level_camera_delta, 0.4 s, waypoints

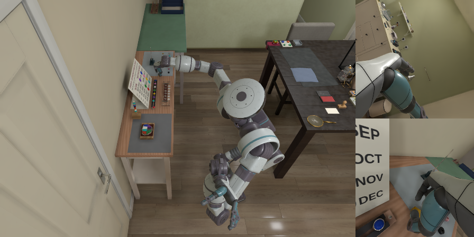R -196 1410 1787, -4 100 6, -49 -7 87, 15, tips 24 34 133, 26 83 135, 9 54 93. L 165 1015 343, -59 -17 -79, -78 -11 61, 119, tips 21 13 152, 30 -130 154, 6 -130 154. Base. Camera 1434, 0 76 65, 100 1 0

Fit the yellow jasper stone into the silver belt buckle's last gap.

R507499484498515498499t500500500i500500500m500500500 L500500500 B500500500
